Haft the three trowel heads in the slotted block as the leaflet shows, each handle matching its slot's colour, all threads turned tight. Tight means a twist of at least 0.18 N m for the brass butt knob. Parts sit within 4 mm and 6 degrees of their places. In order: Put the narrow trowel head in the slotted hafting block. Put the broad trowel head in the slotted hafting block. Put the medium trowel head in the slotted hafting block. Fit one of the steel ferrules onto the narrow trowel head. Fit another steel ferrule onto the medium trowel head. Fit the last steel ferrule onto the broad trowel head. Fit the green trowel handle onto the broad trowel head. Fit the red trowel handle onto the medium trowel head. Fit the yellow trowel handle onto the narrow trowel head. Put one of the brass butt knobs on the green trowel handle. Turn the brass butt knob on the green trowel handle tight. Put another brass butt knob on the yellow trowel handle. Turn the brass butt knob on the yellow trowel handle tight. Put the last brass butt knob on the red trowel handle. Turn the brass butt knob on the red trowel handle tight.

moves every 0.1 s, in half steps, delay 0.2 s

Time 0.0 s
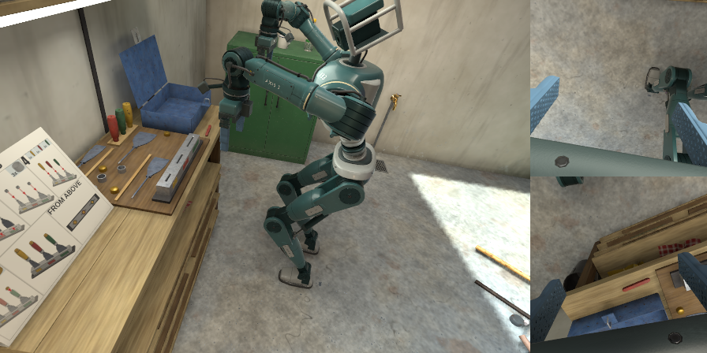C538 R512599540500600499472499404110e544557608 L491615432500600500528500596110e558572400

hold
B501500502
B503500508
B506500517
B509500526
B512500535
B515499543
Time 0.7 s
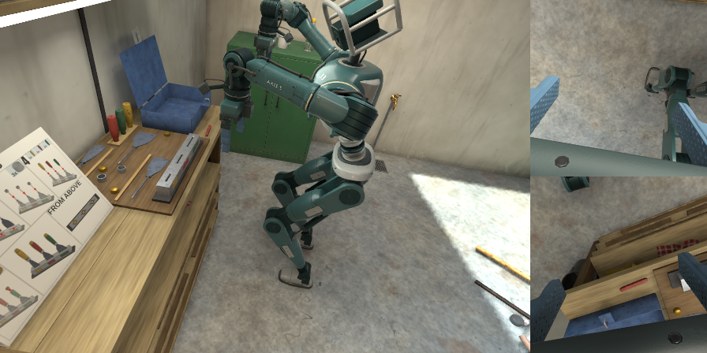C538 R510599537500600499475499403110e538557606 L492615429500600500525500597110e561572399

B518499550
B520500556
B522501563
B524501570
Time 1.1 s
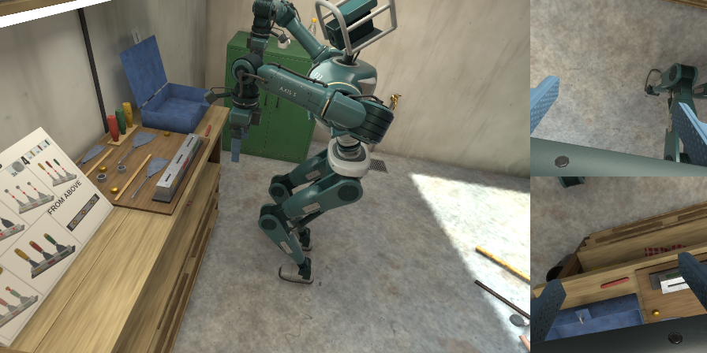C538 R503599529500600499485499401110e525557601 L498615420500600500514500599110e569572397

B526500574
B527500578
B528500581
B529501583
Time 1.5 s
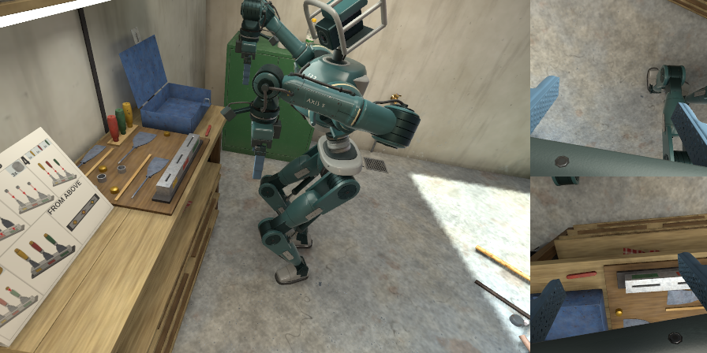C538 R493599510500600500508500400110e495557582 L513615402500600500491500600110e589572397

B530501586
B530501586
B530501587
B530501585
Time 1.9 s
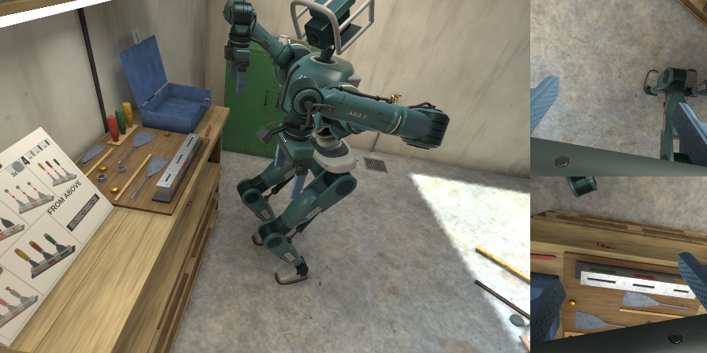C538 R487599488501600500532500405110e472557558 L532615387500600500468500595110e608572401

B529501581
B528500579
B526500576
B524500570
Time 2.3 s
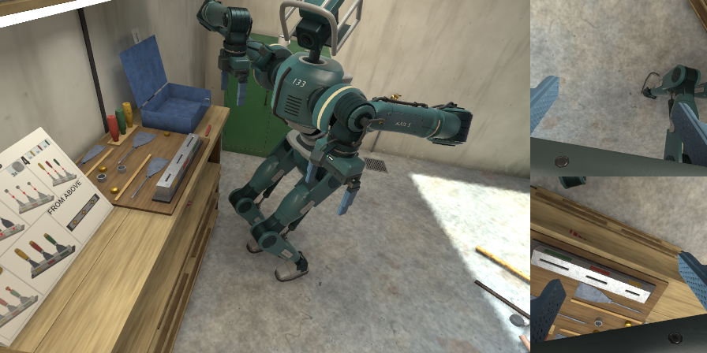C538 R487599467501600500551500414110e458557536 L552615379500600500448500585110e621572407

B523501564
B521500559
B518500553
B515500545
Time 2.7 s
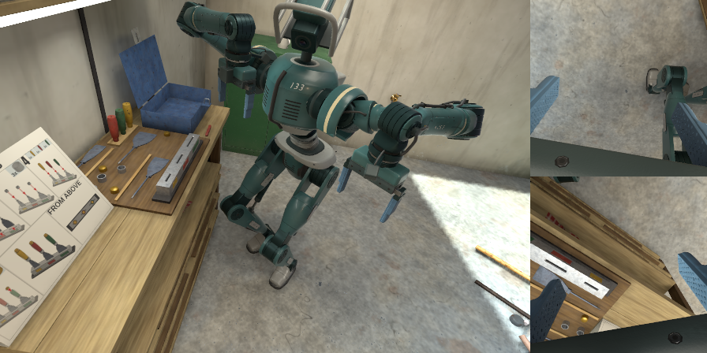C538 R491599446501600500570500428110e447557504 L575615375500600500430500571110e637572419

B513500536
B510500528
B507500520
B504500512
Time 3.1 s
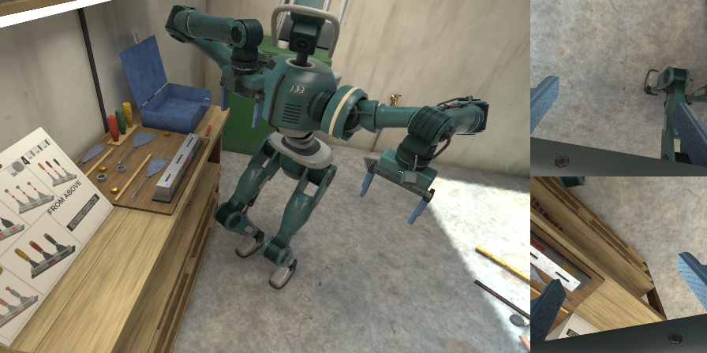C538 R495599436501600500577500437110e445557491 L587615375500600500422500563110e642572424

hold
hold
hold
hold
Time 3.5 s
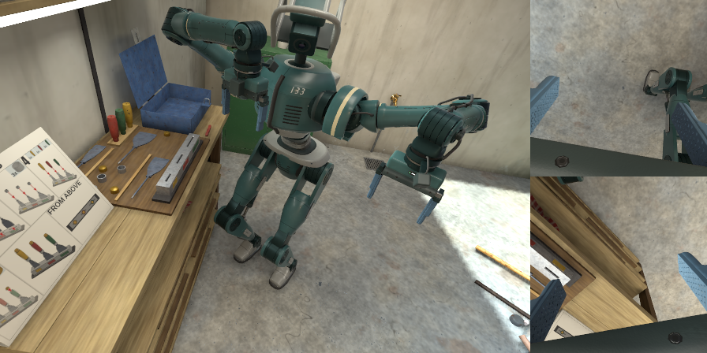C538 R497599432501600500580500440110e445557486 L591615375500600500420500560110e644572427

hold
R492504503500504500460
R480508504500510500460
R464516508498520499460
R449522510498528499460
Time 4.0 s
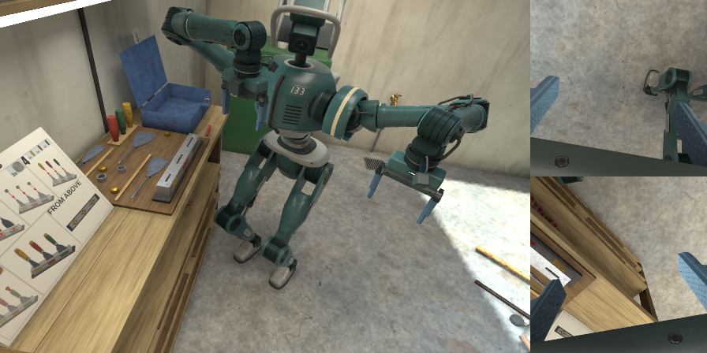C538 R497600432501600500579499439108e444557486 L591615375500600500420500560110e644572427

R437528513499536497466
R432532515499540497500
R429532516498540499500
R430532515498538499500e463512549
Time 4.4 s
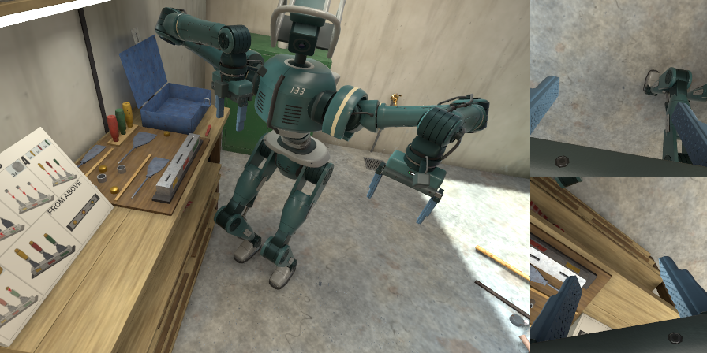C538 R485605435502600499563498423067e434560494 L591615375500600500420500560110e644572427

R430532515498540499500
R427530516498540499500
R427530516497540501500
R429532516497540501500
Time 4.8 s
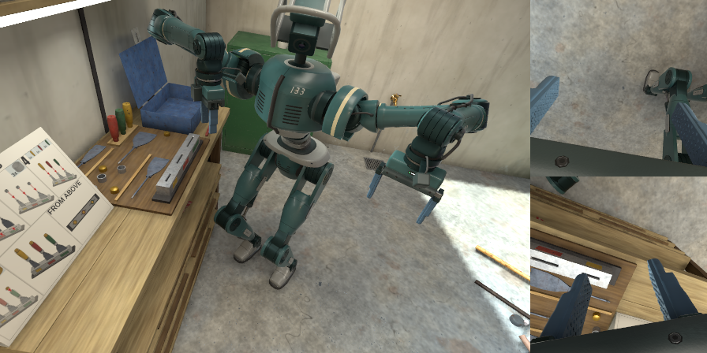C538 R470611438502600497538496408056e427564504 L591615375500600500420500560110e644572427

R430532515496540500500
R428532514496540498500
R428532514498540499500e481516542
R430530515497538501500e486510540
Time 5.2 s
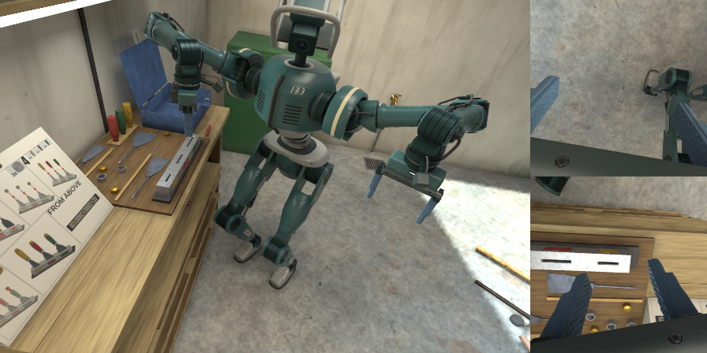C538 R457617441501600494514494401056e422567512 L591615375500600500420500560110e644572427

R429530516497540501500
R427532516497540501500
R425532515497540501500
R428530514497540501500
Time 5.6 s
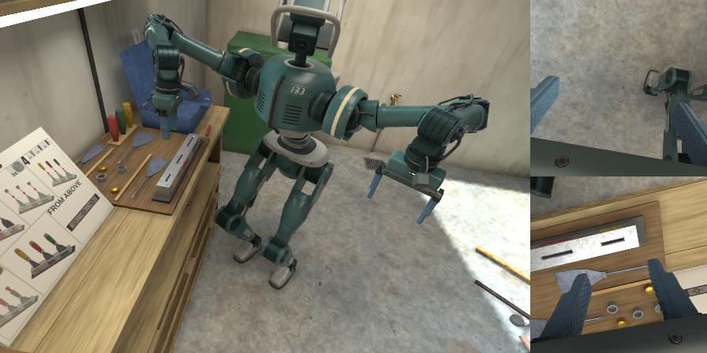C538 R442624444499600492485492401056e419571520 L591615375500600500420500560110e644572427

R429530516499540502500
R427532516499540502500
R427532516497540503500
R429532516497540503500
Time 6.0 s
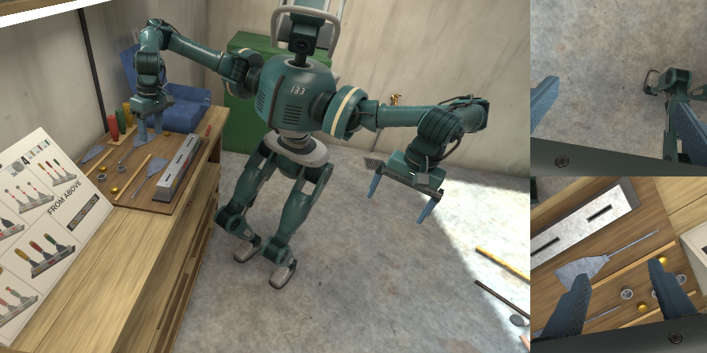C538 R426630448497600492457491410056e416576527 L591615375500600500420500560110e644572427

R429530516499538502500e497510516
R427532516499540502500
R427532516498540504500
R426532517498540504500
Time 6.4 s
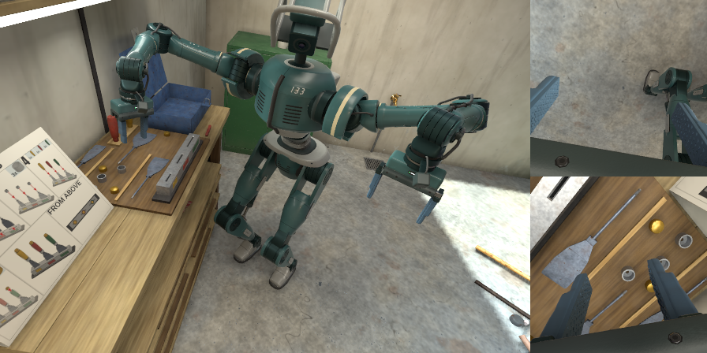C538 R409638451493599492431489428056e415580532 L591615375500600500420500560110e644572427

R427532516499540502500
R427532516499540502500
R429532516498540504500
R428532518498540504500
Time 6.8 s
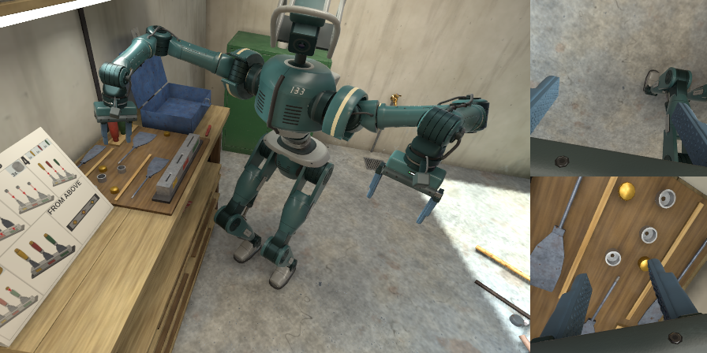C538 R394645455489599494413488452056e414583532 L591615375500600500420500560110e644572427

R426532517498540504500
R427534516498538504500e499506482
R428536518500540504500e498510475
R428540518500540504500
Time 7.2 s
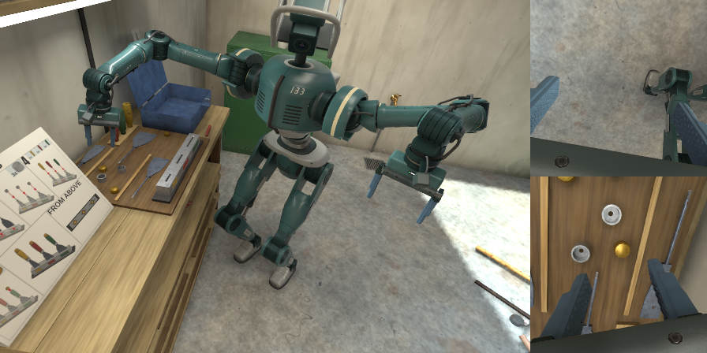C538 R381651458486599496404486475056e414586531 L591615375500600500420500560110e644572427

R434544514501536503500
R442546511499530502500
R461538509499518502500
R478528505499508502500
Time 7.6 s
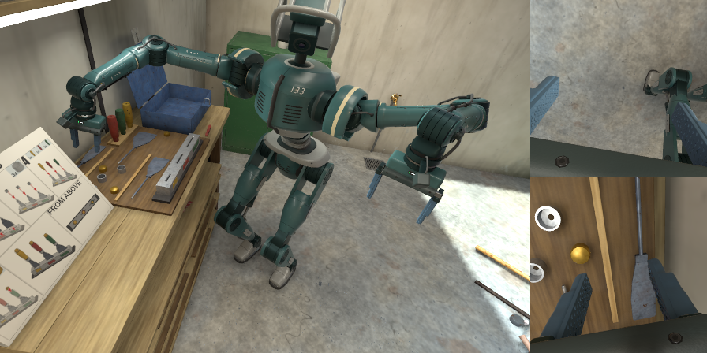C538 R366659462483599501401483503056e413590525 L591615375500600500420500560110e644572427

R493514501
R498506499500502500500
hold
hold
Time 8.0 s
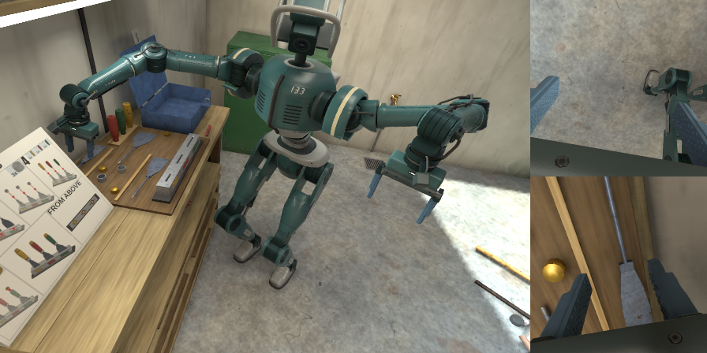C538 R360665463483599502402483512056e413593521 L591615375500600500420500560110e644572427

R498512499500500500464
R495528498
R490550498
R487560499
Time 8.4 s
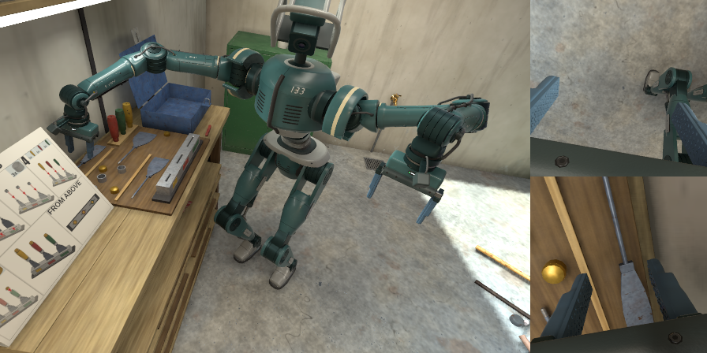C538 R360667463483599502402483512046e413595520 L591615375500600500420500560110e644572427

R489552500
R494534499
R496514500
hold
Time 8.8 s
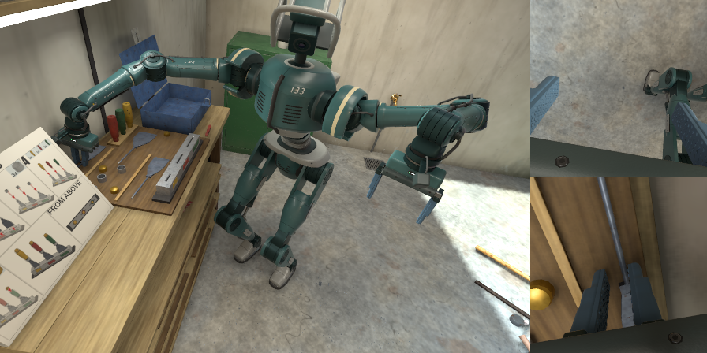C538 R357677463483599502402483512020e414601516 L591615375500600500420500560110e644572427

R500508500
hold
R500508500502498501480
hold
hold
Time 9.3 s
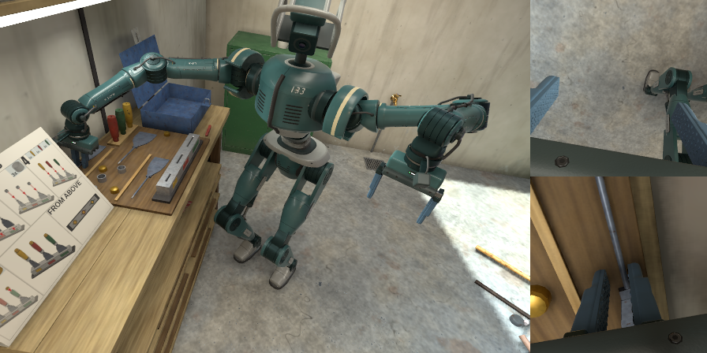C538 R357678463483599502402483512020e414601516 L591615375500600500420500560110e644572427

R495506502
hold
hold
hold
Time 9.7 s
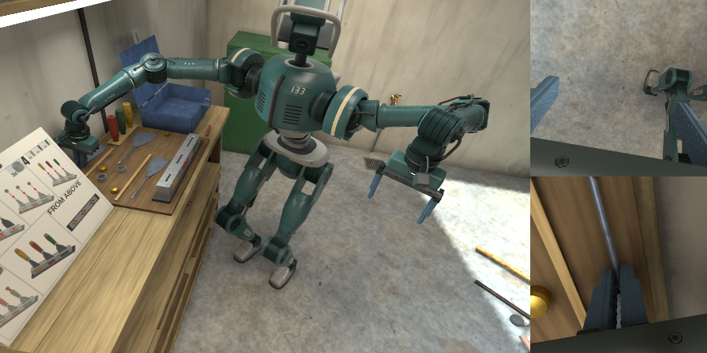C538 R357678463483599502402483511006e414601516 L591615375500600500420500560110e644572427

hold
R502492501
R504478502
R507456499
R510446498
R512454497496496500500
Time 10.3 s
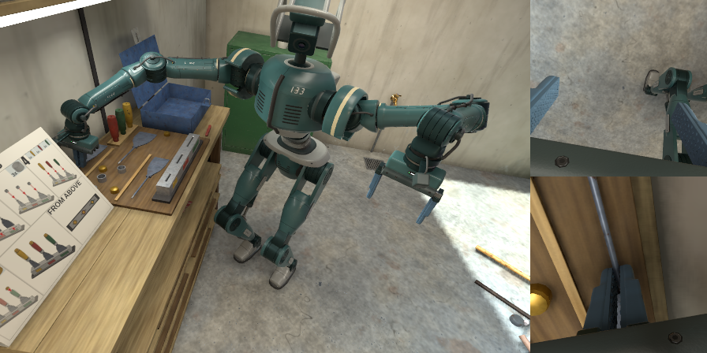C538 R358676463483598502402483511005e414600517 L591615375500600500420500560110e644572427

R516468494491492500500
R526476492485484500500
R537474486479478497500
R542472484476474496500e499488561
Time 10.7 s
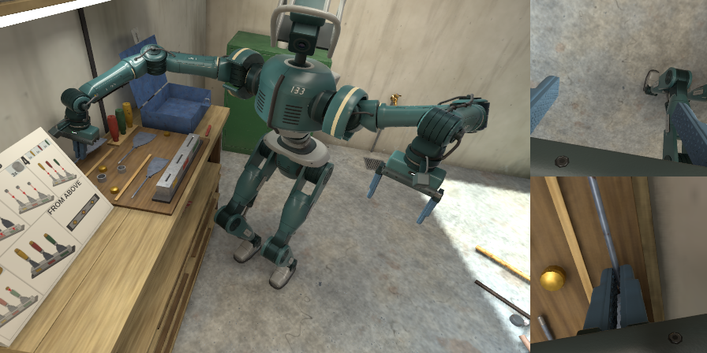C538 R360667462482598499402483509005e413595522 L591615375500600500420500560110e644572427

R545472483474472495500e501490557
R547472484474470495500
R549472485475472493500
R549472483475472493500
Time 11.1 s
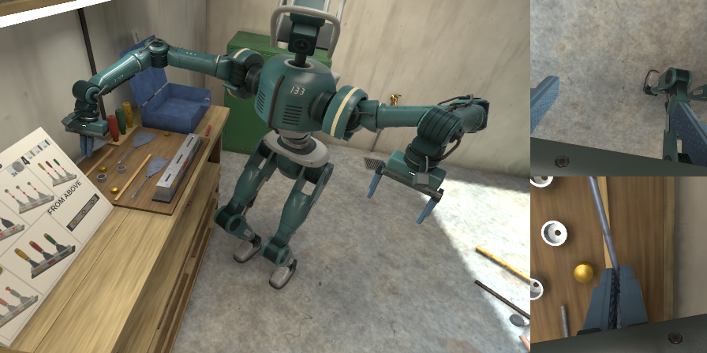C538 R368662459486597479401485494005e413593534 L591615375500600500420500560110e644572427

R549472483474472490500
R550472485474470489500
R550472485474470489500
R552472486475472487500
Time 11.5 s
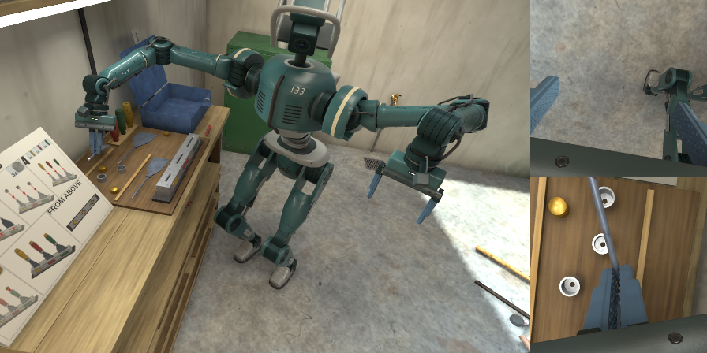C538 R380656455499590457404487475005e414595546 L591615375500600500420500560110e644572427

R552472486475472487500
R551472488476472485500
R551470488477472483500
R553470489480472482500
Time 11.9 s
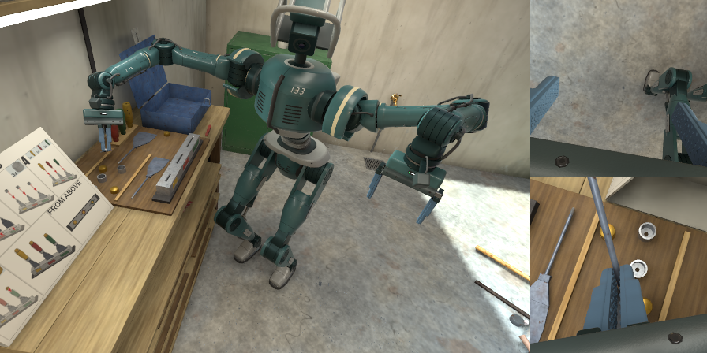C538 R389651452515582445409489459005e415596550 L591615375500600500420500560110e644572427

R553470489480472482500
R552468491478470481500
R552468491479472479500
R554468491481472478500
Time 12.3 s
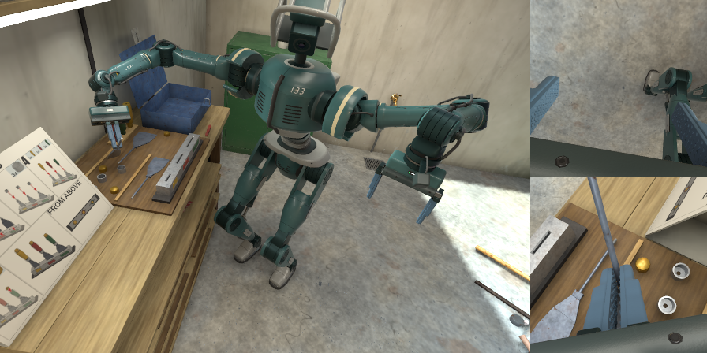C538 R402644449539567437419492441005e415599551 L591615375500600500420500560110e644572427

R554468491483472479500
R553468493484472477500
R553468493485472476500
R551468494485472476500e495508472
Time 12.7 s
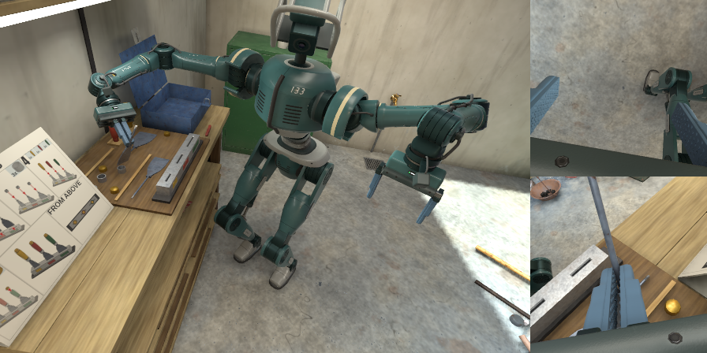C538 R412638448558553438430494429005e414601548 L591615375500600500420500560110e644572427

R553468495485472474500e496508470
R553468495488474473500e495506467
R552468497488474473500
R550470496490472474500
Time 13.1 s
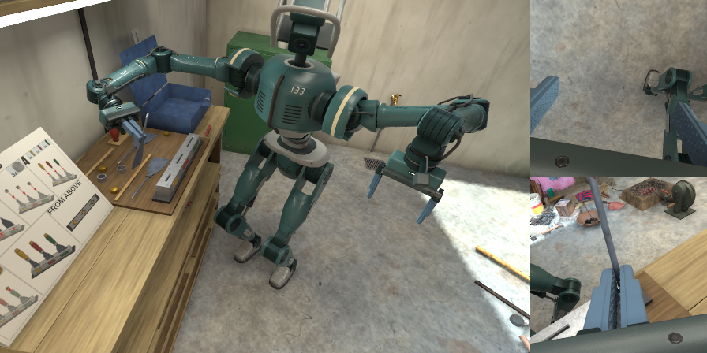C538 R424630446580532449447497415005e413603541 L591615375500600500420500560110e644572427

R547474497490474474500
R544482495492476474500
R536494498495480478500
R525504498498486486500
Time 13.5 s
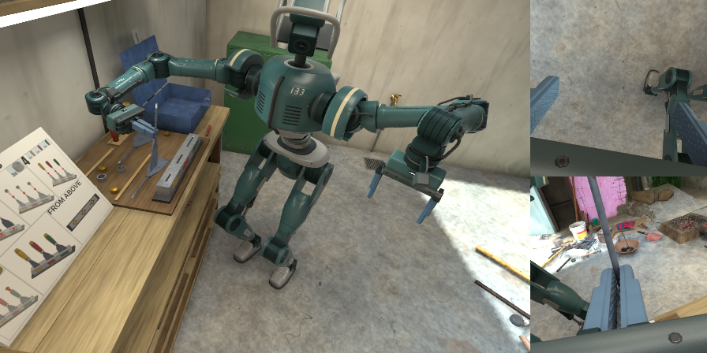C538 R435625445592512463463498407005e412606533 L591615375500600500420500560110e644572427

R513512499499494493500
R506510501499498497500
hold
hold
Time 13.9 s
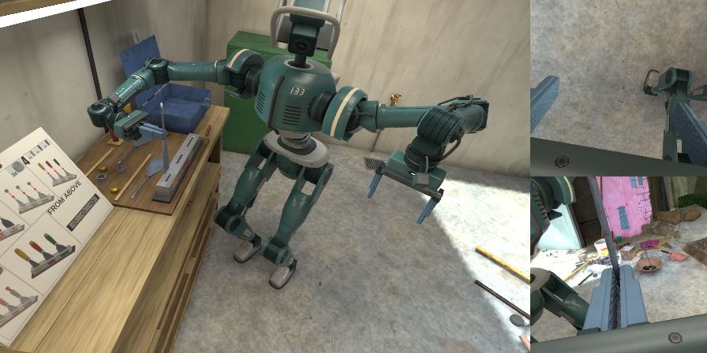C538 R439625445596503471471499404005e413609530 L591615375500600500420500560110e644572427

hold
R499510497502500501500
R499522497
R501526498503500499500
R500524500
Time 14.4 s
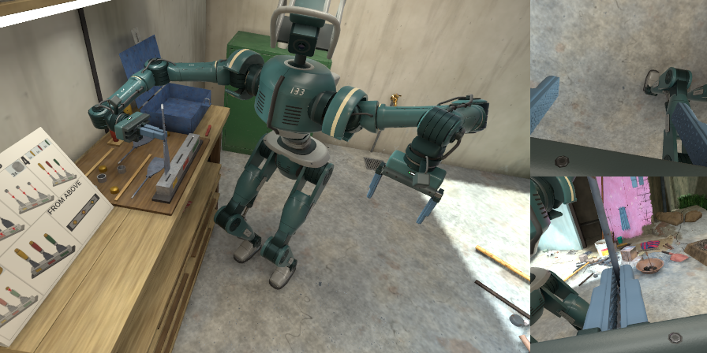C538 R439627444596503471471500404005e413610529 L591615375500600500420500560110e644572427

R500520500
R500522500
R500532500
R500542500
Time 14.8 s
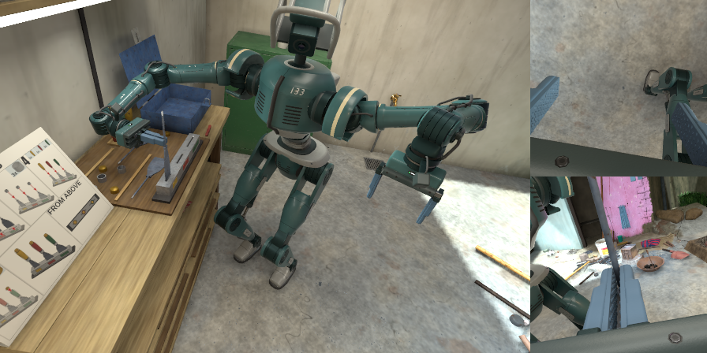C538 R439632444596503471471501404005e413611529 L591615375500600500420500560110e644572427

R500538500
R500530500
R502516501
hold
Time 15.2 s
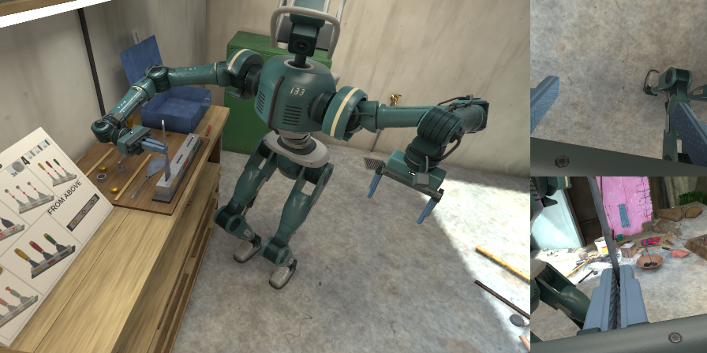C538 R439640444596502471471501404005e414615527 L591615375500600500420500560110e644572427

hold
hold
R500504500500500500515
hold
hold
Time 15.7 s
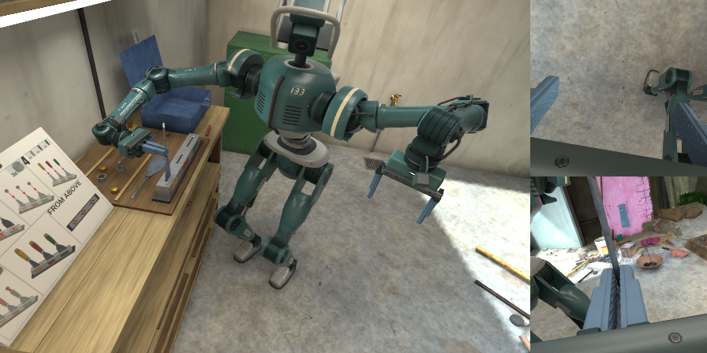C538 R439641444596502471471500404005e414616527 L591615375500600500420500560110e644572427

hold
hold
hold
R493500501
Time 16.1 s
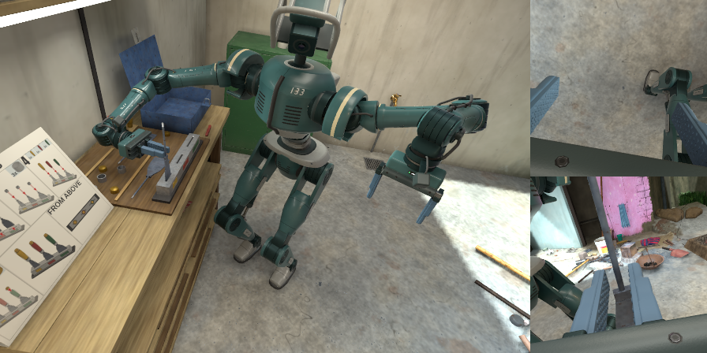C538 R439641444596502471471500404020e414616527 L591615375500600500420500560110e644572427

R480498504
R473498507502500501500
R472500509501500503500e500492496
R475504511501506507536e497486512
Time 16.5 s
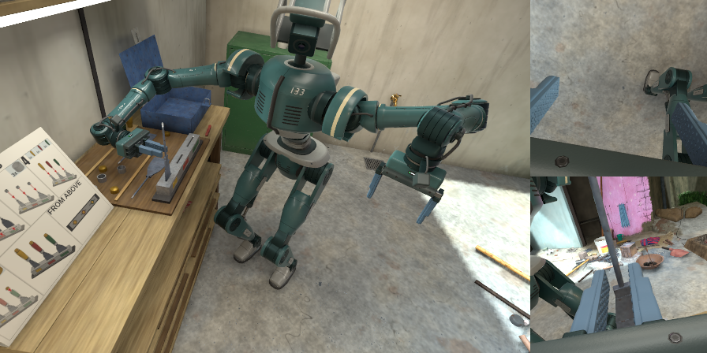C538 R436641445596503471471501404020e414616526 L591615375500600500420500560110e644572427

R481506513503512512500
R480510520507518518500
R475510522507524523500
R474512523510526526500
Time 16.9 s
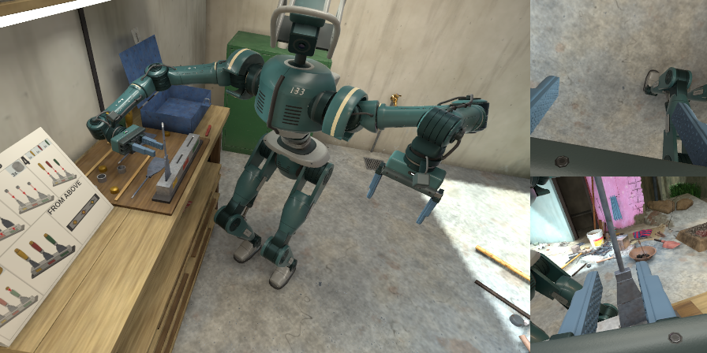C538 R432642448594509466466500406039e413614529 L591615375500600500420500560110e644572427

R473514525512528527500
R473514525514528528500
R473514527515528526500
R473512527515526524500
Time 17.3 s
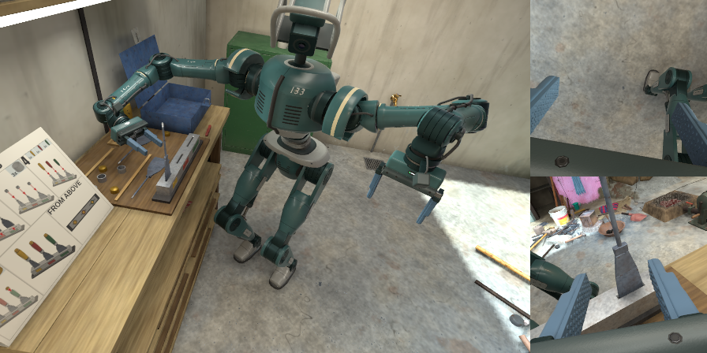C538 R427645453582529451448500414056e413608543 L591615375500600500420500560110e644572427

R470512528517528525500
R470512528518528523500
R470512528519528522500
R472512529521528522500
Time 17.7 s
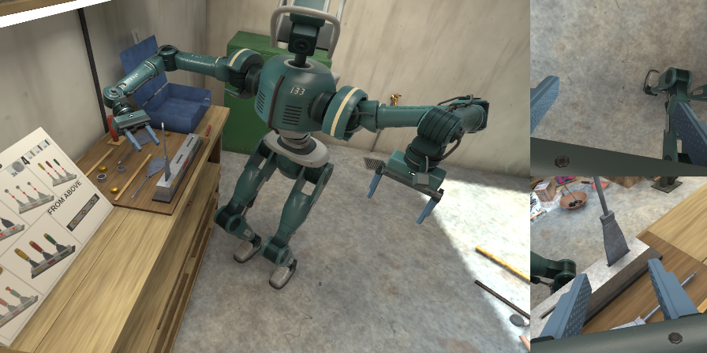C538 R420647459564549440433498426056e416604556 L591615375500600500420500560110e644572427

R471514531521528521500
R471512531522528519500
R468512532523528517500
R468510532525528518500
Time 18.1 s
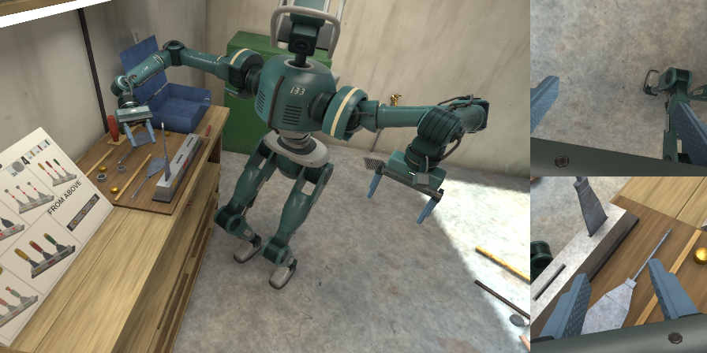C538 R414650466540568439418497443056e421601568 L591615375500600500420500560110e644572427

R470510533526528516500
R472510533527528514500
R471512535527528514500
R471510535526528511500
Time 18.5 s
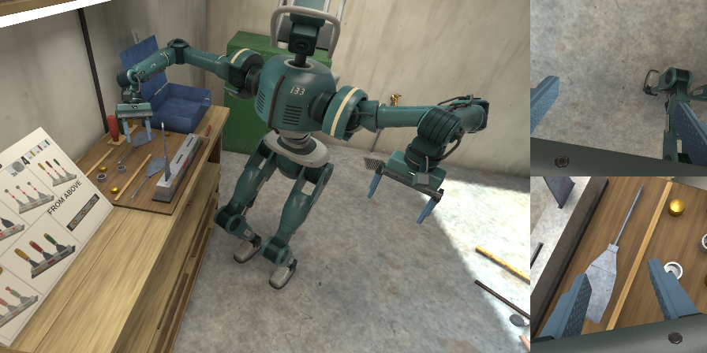C538 R408652472523580445409496458056e423601572 L591615375500600500420500560110e644572427

R471508535526528510500
R473508536528528510500
R475510537529528509500
R475510537528528506500
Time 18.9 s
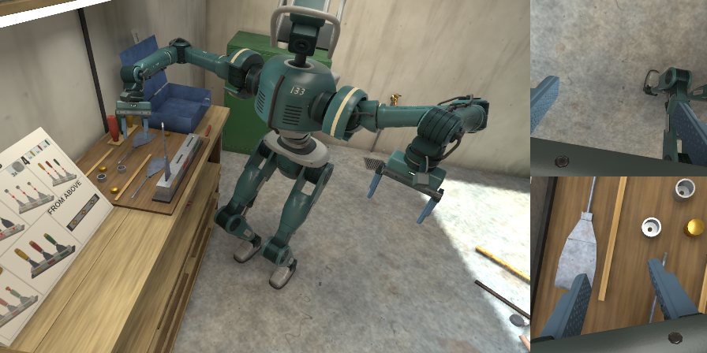C538 R402654479506591458403495476056e425601573 L591615375500600500420500560110e644572427

R475508537529530504500
R475510537529530504500
R477512538529528504500
R477518536528526502500
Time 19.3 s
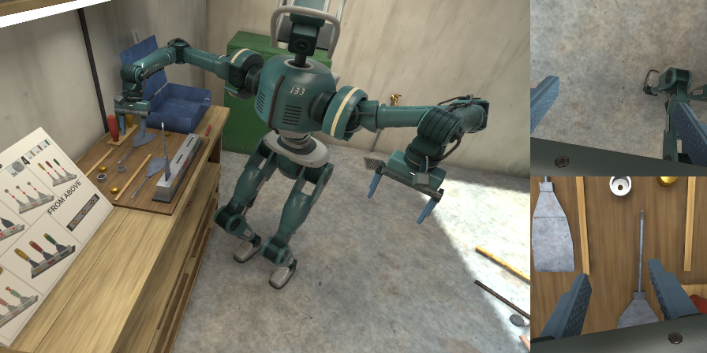C538 R397657488495598480400494498056e423600571 L591615375500600500420500560110e644572427

R481524533524524500500
R485528524518518499500e491496485
R491528516512510499500e493496490
R495520506e496500494
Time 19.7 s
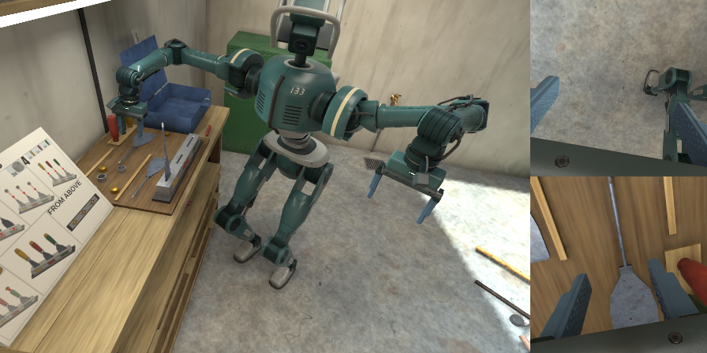C538 R393661495493600498401493514056e421600567 L591615375500600500420500560110e644572427

R498510504502502501500e498502499
R500502500e499500502
Re499500502
hold
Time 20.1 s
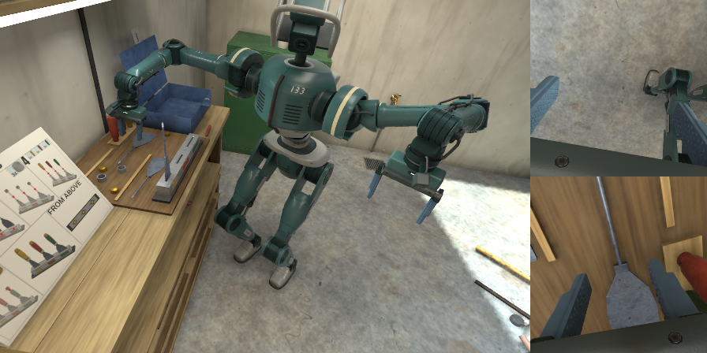C538 R392664496493600501401493516056e420600566 L591615375500600500420500560110e644572427

hold
R500514500500500500464
R499534497
R496556498
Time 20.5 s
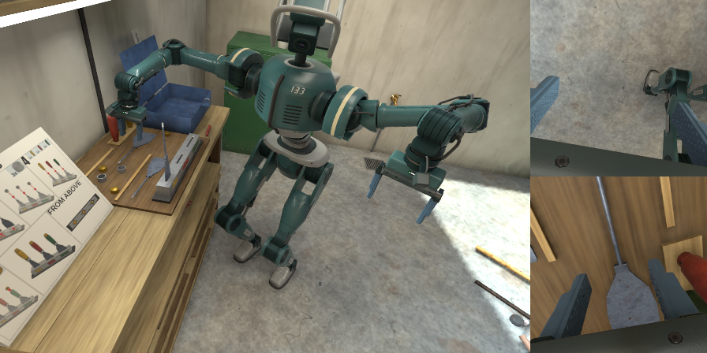C538 R392664496493600501401493516056e420600566 L591615375500600500420500560110e644572427

R496564498
R498556499
R498538499
R500520500
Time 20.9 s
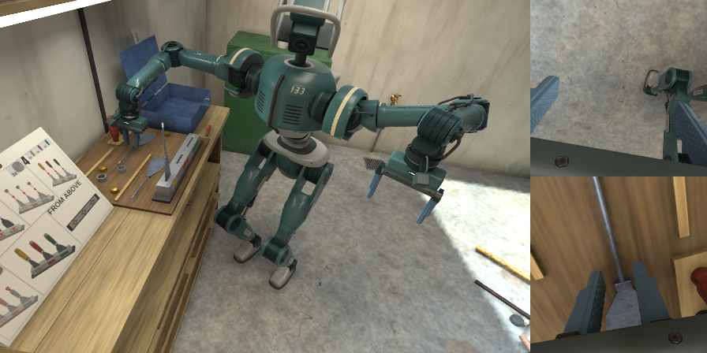C538 R391677495493600501402493516020e419602564 L591615375500600500420500560110e644572427

hold
hold
R500502500500498500480
hold
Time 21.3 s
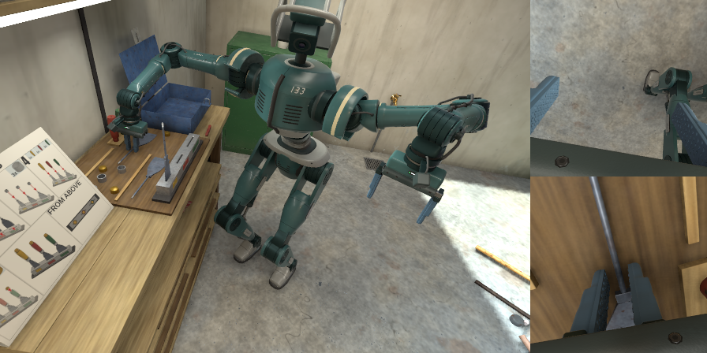C538 R391679495493600501402493516020e419603563 L591615375500600500420500560110e644572427

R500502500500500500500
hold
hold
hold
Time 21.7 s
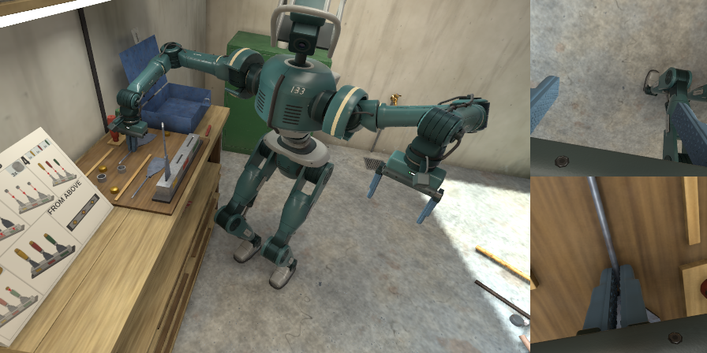C538 R391679495493600501401493515006e419603563 L591615375500600500420500560110e644572427

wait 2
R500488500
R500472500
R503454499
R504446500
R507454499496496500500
